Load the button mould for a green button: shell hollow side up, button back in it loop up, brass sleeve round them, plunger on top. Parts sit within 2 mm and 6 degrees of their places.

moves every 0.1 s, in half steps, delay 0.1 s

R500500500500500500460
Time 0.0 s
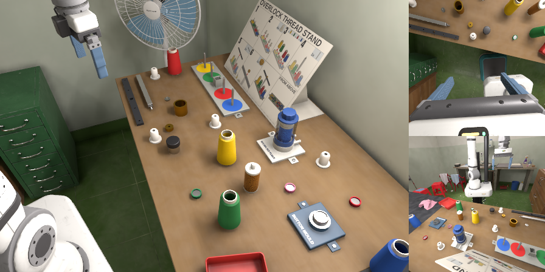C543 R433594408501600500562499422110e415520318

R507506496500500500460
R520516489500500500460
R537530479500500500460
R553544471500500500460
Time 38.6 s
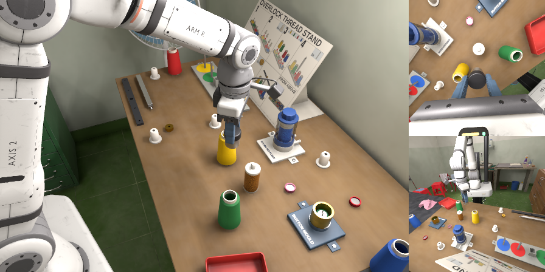C543 R515632385500600500468500405041e447528339

R589502437
R592502436
R590506435
R589510437
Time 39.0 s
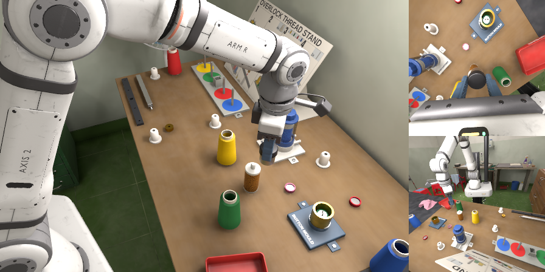C543 R535632370500600500468500405041e458532336

R589514437
R589518439
R582528441
R572540447
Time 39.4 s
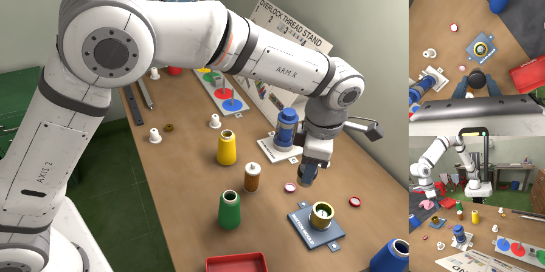C543 R554636357499600500468500405041e471539333

R554546463
R530546481
R510532494
R501512498
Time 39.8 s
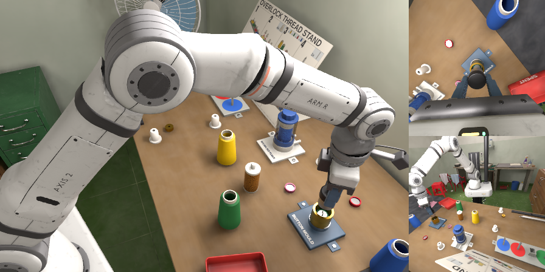C543 R564646350500600500468500405041e482547331

hold
hold
hold
R500506500
R500516500
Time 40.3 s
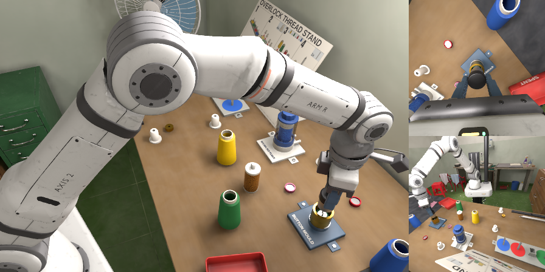C543 R564647349500600500468500405041e482548331

R500518500
R500516500
R498514499
R498514499
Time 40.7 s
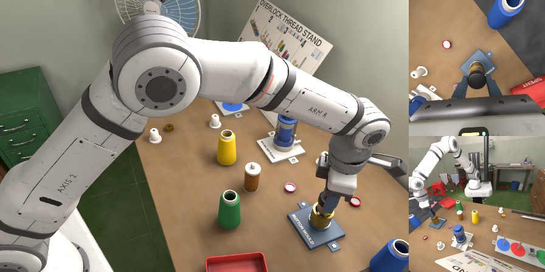C543 R564651349500600500468500405041e484549331

R500514500
R500514500
R500512500
R500508500
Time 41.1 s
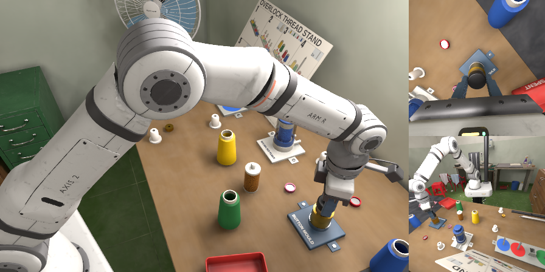C543 R564654350500600500468500405041e485550331

hold
hold
R500502500500500500510
R498502499500500500506
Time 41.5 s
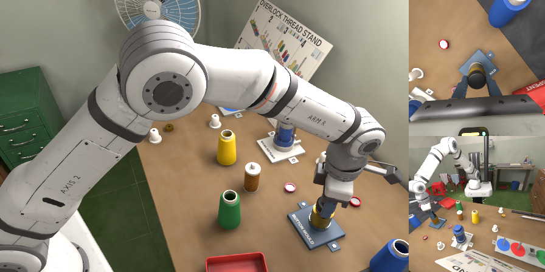C543 R564655350500600500468500405041e485551332

hold
R500498500
R500490500500500500519
R500476500
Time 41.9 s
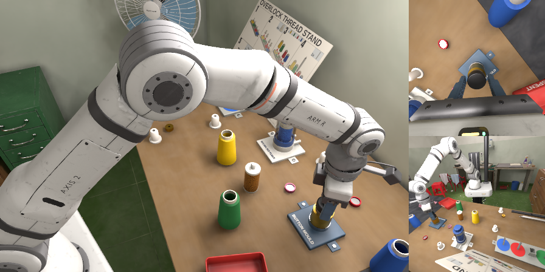C543 R564656350500600500468500405051e485551332

R498458499
R497440497
R490432497
R479432494
